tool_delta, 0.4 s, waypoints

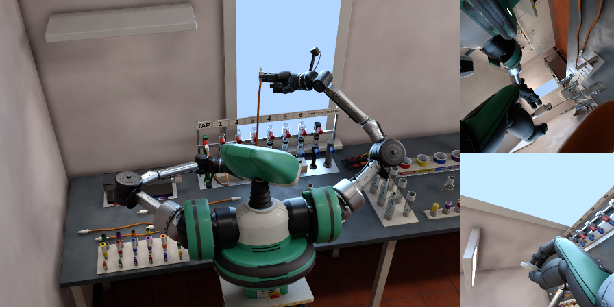R 102 919 1607, -100 -4 3, 0 55 83, 9, tips 16 32 125, 25 56 126, 6 57 125, -10 43 56, -22 42 51. L 86 1279 1543, 83 10 55, -56 3 83, 37, tips 15 -21 124, 24 -73 126, 7 -73 125, -10 -40 66, -21 -39 60. Base. Camera 1520, -1 62 79, 100 2 0

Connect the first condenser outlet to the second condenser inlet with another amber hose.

R500500500500500500491t506520493i496484493m499497499r500499500l500500500 L503498489500492497499t500500500m499500500r500500500l500500500 B500500500
